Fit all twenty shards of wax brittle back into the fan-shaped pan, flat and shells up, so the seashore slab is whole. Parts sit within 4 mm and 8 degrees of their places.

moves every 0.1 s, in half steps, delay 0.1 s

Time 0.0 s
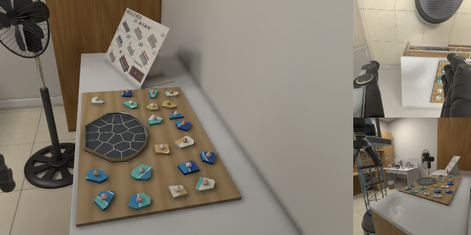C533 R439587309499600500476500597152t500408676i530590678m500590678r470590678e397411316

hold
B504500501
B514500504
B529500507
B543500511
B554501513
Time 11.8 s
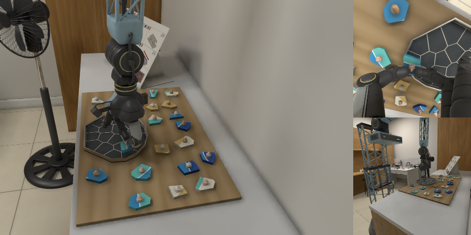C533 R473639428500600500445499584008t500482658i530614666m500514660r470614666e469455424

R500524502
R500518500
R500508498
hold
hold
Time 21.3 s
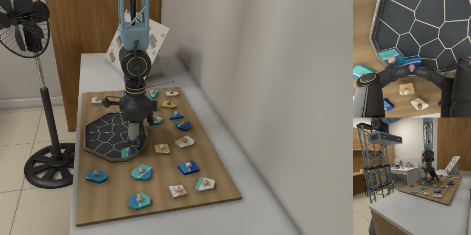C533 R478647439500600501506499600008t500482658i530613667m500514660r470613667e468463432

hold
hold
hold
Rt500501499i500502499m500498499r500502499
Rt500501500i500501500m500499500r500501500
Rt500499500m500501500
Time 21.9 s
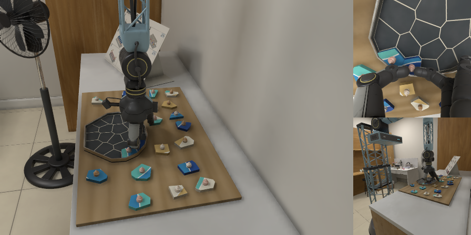C533 R479647439500600501506499600008t500482658i530614666m500514660r470614666e468463432

hold
Rt500498500m500502500
hold
Rt500497500i500506496m500504500r500506496
R500498500i500507494m500504500r500507494
R500492500i500507494r500507494
R500482500i500508493r500508493
R500474502500502500500
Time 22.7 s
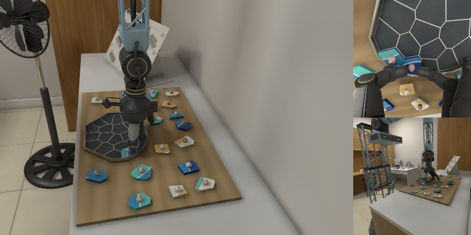C533 R479647439500600501506499600016t500479658i530618662m500518660r470618662e468463432

R504468507500506500500
R506470521498514500500i500502498r500502498
R515476542500526500500
R521486565500540500500
R528496586500552500500e451508579
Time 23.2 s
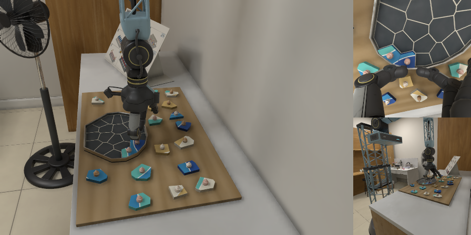C533 R480640444500600501516499599017t500479658i530624657m500519660r470624657e464457435

R530500600500560500500
R532500606500564500500
R532500598500560498500
R529504584500550498500
R521508563500538498500
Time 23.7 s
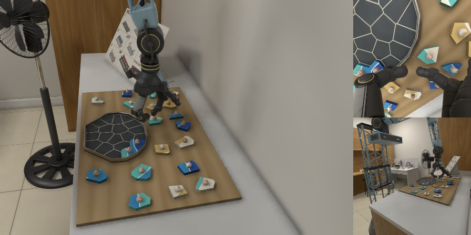C533 R487639468500600500563500578017t500479658i530624657m500519660r470624657e449462457

R515508544502526500500
R509506523502516500500
hold
R500500502
hold
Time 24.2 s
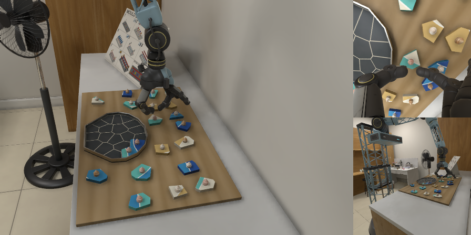C533 R491641478500600500578500562017t500479658i530624657m500519660r470624657e443468466

hold
R499510496
R497520496
R498528498
R498530500t500502500m500498500
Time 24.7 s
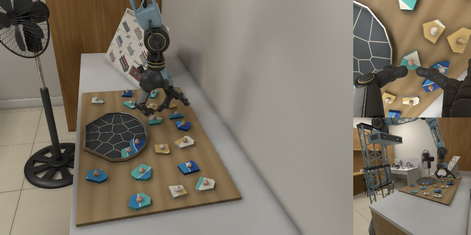C533 R490643478500600500578500562017t500479658i530624657m500519660r470624657e443469465

R498526500t500505500m500495500
R498518498m500495500
R500508500t500504500m500495500
Rt500504500m500495500
Rt500499500m500499500
